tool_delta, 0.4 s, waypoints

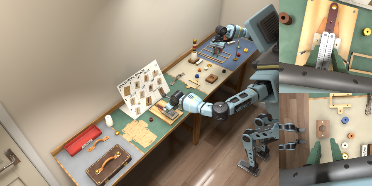R 500 1200 1660, -21 93 -30, -83 -1 55, 25. L 76 1355 1233, -28 92 28, 72 0 70, 32. Base. Camera 2213, -7 68 73, 99 11 0

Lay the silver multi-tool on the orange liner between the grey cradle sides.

R500500500 L497500504500500500490 B500500500
